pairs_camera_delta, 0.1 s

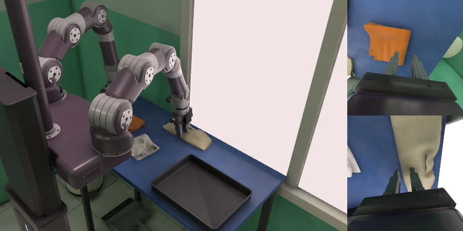R 39 74 1633, 6 77 64, 69 -49 54, 28. L -264 -36 1736, 4 84 54, -79 -31 53, 35. Base. Camera 1041, 1 -82 -58

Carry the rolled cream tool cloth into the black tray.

R: position x=+0 y=+3 z=+2 | L: position x=+0 y=+0 z=+0 | base forward=+0 left=+0 turn_left=+0.0
